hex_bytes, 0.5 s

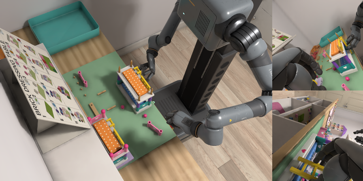R 98 1334 861, -78 41 -48, 53 2 -85, 35, tips 17 20 123, 26 72 125, 6 72 124, -14 43 56. L 241 1168 521, -27 94 21, 74 34 -58, 25, tips 16 -26 124, 25 -67 124, 6 -67 124, -13 -40 67. Base. Camera 1415, 5 86 50, 100 -6 0

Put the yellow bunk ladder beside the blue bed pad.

87D80A837800800800CA4800800800800800800800800800800800800800800800800800800BD5800800800800800800800800800800800800800800800
